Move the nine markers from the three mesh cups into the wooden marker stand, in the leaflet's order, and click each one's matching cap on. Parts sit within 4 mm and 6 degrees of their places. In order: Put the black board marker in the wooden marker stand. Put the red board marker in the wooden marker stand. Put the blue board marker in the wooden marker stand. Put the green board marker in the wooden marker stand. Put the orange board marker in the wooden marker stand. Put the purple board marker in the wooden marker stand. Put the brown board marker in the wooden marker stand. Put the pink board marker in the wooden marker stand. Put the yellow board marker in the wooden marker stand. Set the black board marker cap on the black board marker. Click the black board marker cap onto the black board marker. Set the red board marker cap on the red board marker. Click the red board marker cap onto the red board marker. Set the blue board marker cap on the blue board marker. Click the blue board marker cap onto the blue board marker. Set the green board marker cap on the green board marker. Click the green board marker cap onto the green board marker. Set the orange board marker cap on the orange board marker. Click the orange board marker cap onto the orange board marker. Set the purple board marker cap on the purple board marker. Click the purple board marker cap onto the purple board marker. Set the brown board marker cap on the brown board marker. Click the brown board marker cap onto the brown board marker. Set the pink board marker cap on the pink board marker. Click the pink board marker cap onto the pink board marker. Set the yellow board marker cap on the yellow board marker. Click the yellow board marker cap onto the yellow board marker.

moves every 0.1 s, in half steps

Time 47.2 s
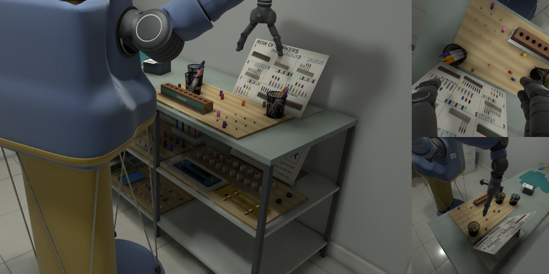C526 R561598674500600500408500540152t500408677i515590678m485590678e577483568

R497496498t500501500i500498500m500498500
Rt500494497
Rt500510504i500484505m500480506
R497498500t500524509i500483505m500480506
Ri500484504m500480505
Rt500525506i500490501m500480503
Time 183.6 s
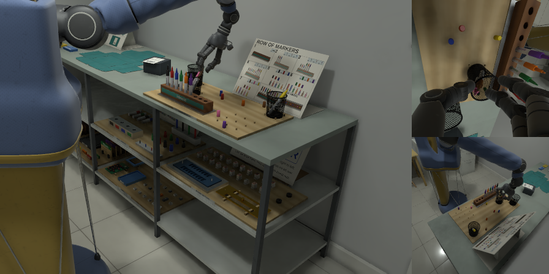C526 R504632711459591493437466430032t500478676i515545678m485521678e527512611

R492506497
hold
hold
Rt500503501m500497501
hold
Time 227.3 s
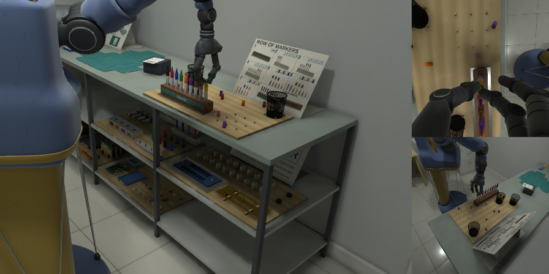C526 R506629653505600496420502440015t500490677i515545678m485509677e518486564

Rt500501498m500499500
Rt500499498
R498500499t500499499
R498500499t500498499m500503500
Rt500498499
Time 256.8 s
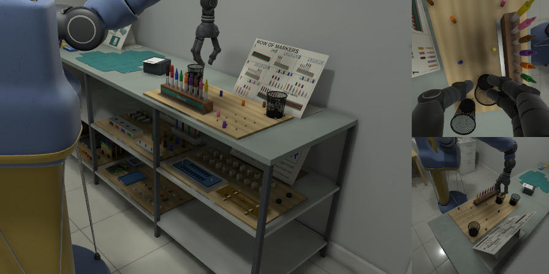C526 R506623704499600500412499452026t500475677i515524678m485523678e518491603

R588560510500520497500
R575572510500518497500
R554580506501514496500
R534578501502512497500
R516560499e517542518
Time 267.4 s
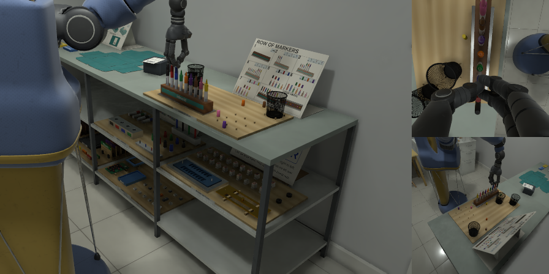C526 R471623691500600501426500433000t500496673i515504676m485504676e515487603

hold
hold
hold
R499500494t500515492i500488494m500488495
R499478494498502499500t500501498i500500498m500500499
R498454499498510499500t500485502i500514501m500514501
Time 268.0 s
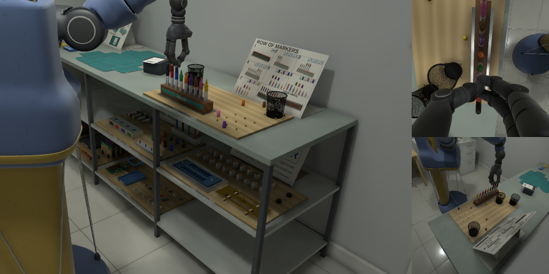C526 R471621691500600500425500434000t500495673i515505676m485506676e515486602

R496430499500520500500t500480503i500517502m500516502e482468478
R493424502500530500500t500481504i500517503m500517503e482468481
R493426509500536500500t500490502
R493438522500538500500
R493450532498538499500m500502500
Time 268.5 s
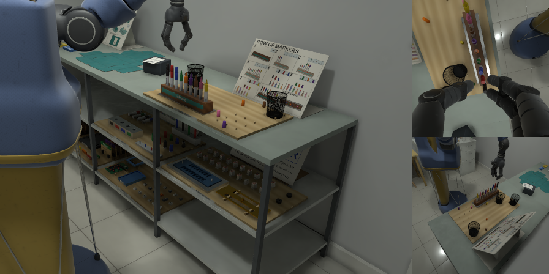C526 R470603694500600501409500459025t500475677i515523678m485523678e510478597

R491474541498538499500
R486496547500538500500
R487514546500538500500
R488522541500538500500
R490530535503538500500
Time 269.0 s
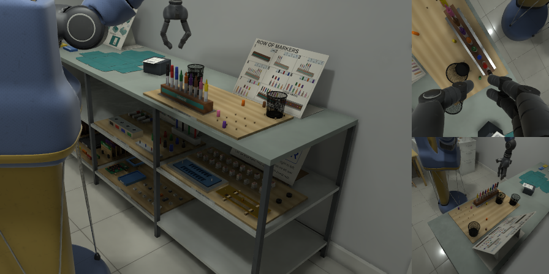C526 R467605706500600499400500493026t500475677i515523678m485524678e506478610

R491534531503538500500
R492536527502538501500
R492538524502538501500
R494542521503538500500
R494544518501538498500
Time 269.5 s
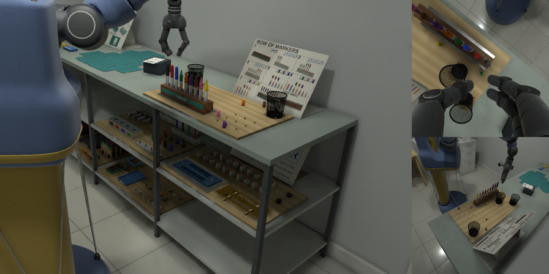C526 R466616714500600500404500529026t500475677i515523678m485524678e507484620

R493546515501538498500
R493548512502536501500
R494550511502536501500
R497554508503538500500
R497558508501538498500
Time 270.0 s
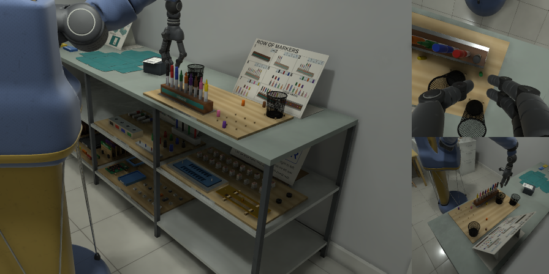C526 R465631717500600500420500560026t500475677i515523678m485524678e509492629

R496560505500538500500
R498562503502534501500
R497562500503530500500
R497550500503522500500
R496534499500514500500
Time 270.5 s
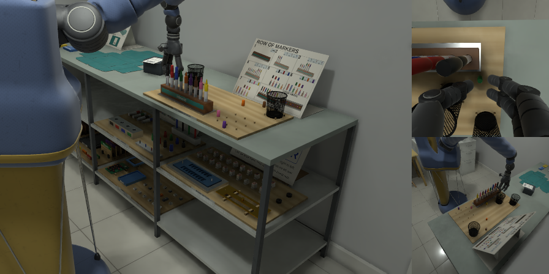C526 R464647719500600500439500579026t500475677i515524678m485524678e510502637

R498516496500508500500
hold
hold
R498496499
hold
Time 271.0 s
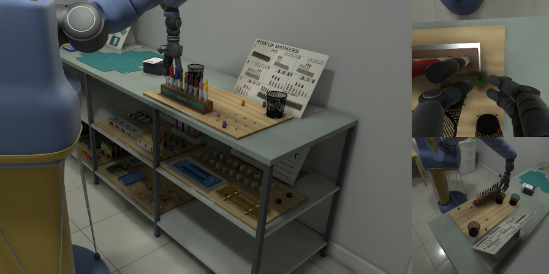C526 R464648718500600500441500581026t500475677i515524678m485524678e511503638

hold
R498512499
R498528496
R498534496
R500530497
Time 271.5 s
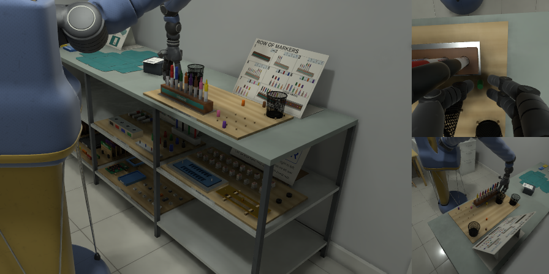C526 R464654718500600499441500581026t500475677i515524678m485524678e511506640

R500524497
R497520498
R497510498
hold
hold
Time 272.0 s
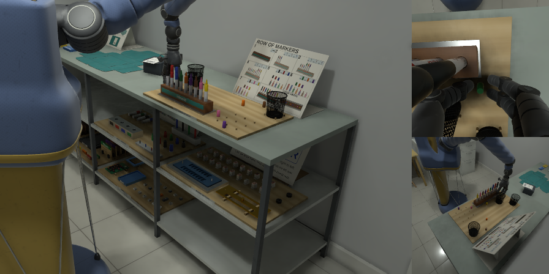C526 R464658718500600500441500581026t500475677i515524678m485524678e511508642

hold
Rt500505501m500497501
hold
Rt500505501m500496501
Rt500507499m500495500
Rm500494499
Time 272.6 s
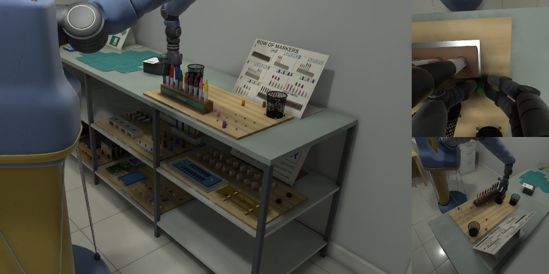C526 R464658718500600500441500581018t500481678i515524678m485520679e511508642

Rm500494499
Rm500494499
Rt500501500m500494499
Rt500502499m500493498
Rt500504499m500492497
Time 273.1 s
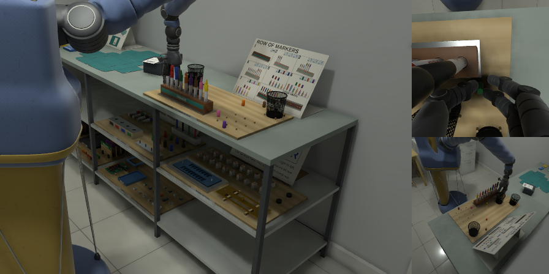C526 R464658718500600500441500581012t500484677i515524678m485514679e511508642

Rt500505498
Rt500506498m500492497
R498494499t500507497
R498480499500498500500t500508497
R498460499500496500500
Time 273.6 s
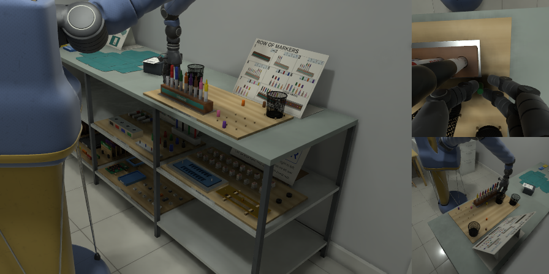C526 R464657718500600500440500580010t500486677i515524678m485513678e511507642

R498436496500490500500
R499418494501482498500
R499402494500474500500
R499392494500470500500
R500388490498466499500
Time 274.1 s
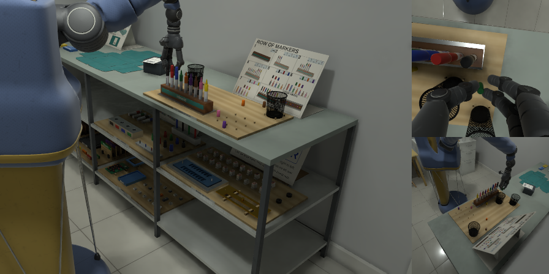C526 R465635718500600501427499568010t500486676i515524678m485514679e511497631

R503392487498462499500
R503398487498460499500
R504402485498462499500
R505408481498462499500
R506412476498462499500
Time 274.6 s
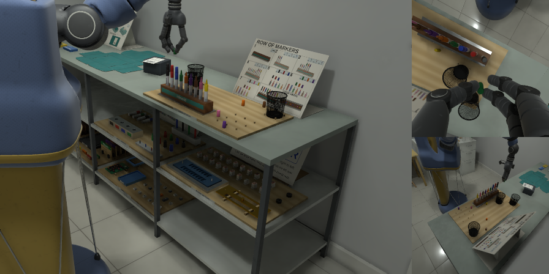C526 R466609714500600501408500539010t500487676i515524678m485514679e508483618

R505414474498462499500
R508416471498462499500
R511420466497460500500e482462451
R512424461497460500500e482464448
R514428455498462499500e487468442
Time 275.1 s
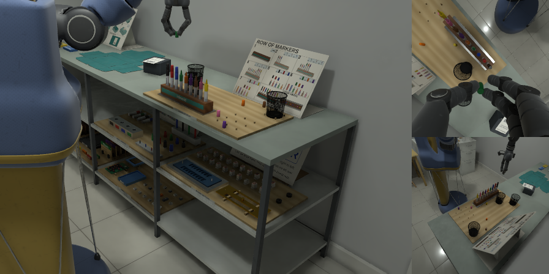C526 R469588706500600501400500503010t500487676i515524678m485514679e504473603

R516434449498462499500
R518448441498464499500
R519470439498468499500
R518506443498468499500
R517542452498468499500
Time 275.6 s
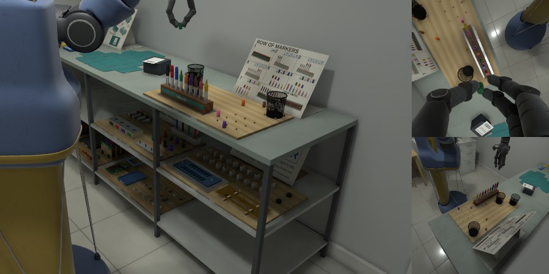C526 R475578692500600501404500471010t500487676i515524678m485514679e505470586

R511572463498466499500
R508590473498464499500
R502600481500464500500
R501602486500466500500
R500596490501470498500
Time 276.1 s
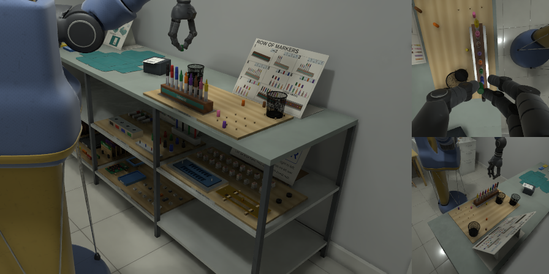C526 R477603685500600500418500442009t500487676i515524678m485514679e514481587

R499584494501478498500e526540528
R496562495500486500500e518530522
R497540498500492500500
R497518498
hold
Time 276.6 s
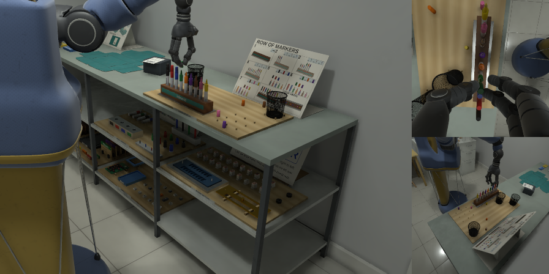C526 R478619685500600500426500432009t500487676i515524678m485514679e518487593

hold
R500500497502500504500
R501506498501500508500
R501508498500500510500
R500508500499500507500
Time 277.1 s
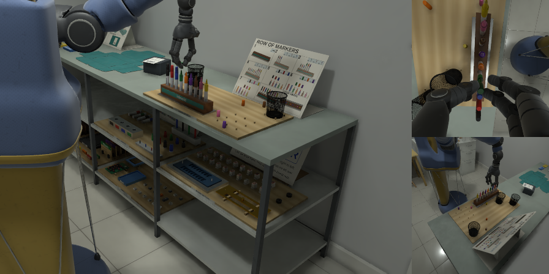C526 R478620685495600500426497432009t500487676i515524678m485514679e520491591

R498512499499500504500
R497516498
R497520498
R497522498
R497514498
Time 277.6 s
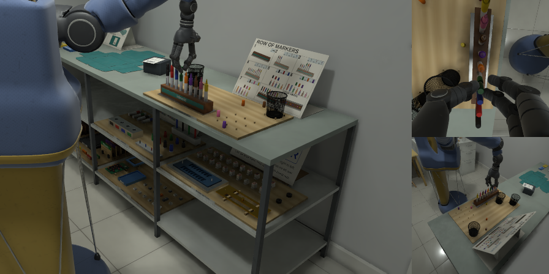C526 R478625685493600500427495432009t500487676i515524678m485514679e522495592

R500504497
hold
R497496498
hold
hold
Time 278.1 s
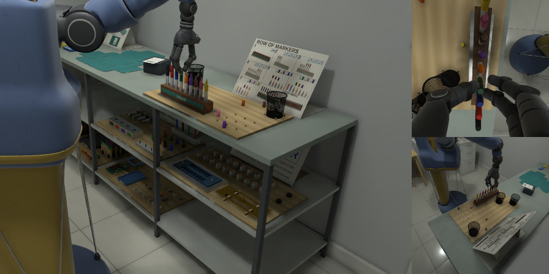C526 R478626685493600500427495432009t500487676i515524678m485514679e523495592

Rt500499500m500497499
Rt500501500m500499500
Rt500499500i500502500m500501500
Rt500498500i500503500m500503500
Rt500496500i500505500m500504500
